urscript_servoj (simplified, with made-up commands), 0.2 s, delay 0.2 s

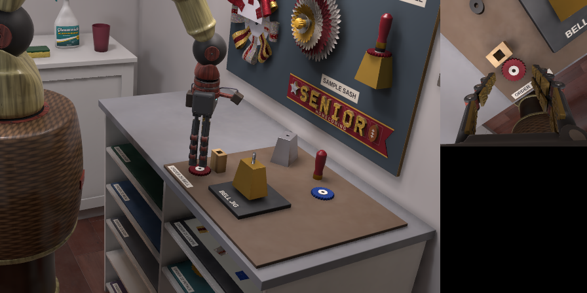R joints -5 13 38 103 0 26 -163, 500 41 63, 0 0 -100, -21 -98 0, 73. Torso joints 255. Base. Camera 401 -1279 714, 10 90 -43, 99 -7 9
servoj([-0.0870, 0.2213, 0.6575, 1.8057, -0.0042, 0.4544, -2.8411])
rq_move(114)
set_torso([0.255])
set_base([0.000, 0.000, 0.0000])

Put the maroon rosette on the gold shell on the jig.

servoj([-0.0872, 0.2666, 0.6830, 1.7837, -0.0045, 0.4042, -2.8400])
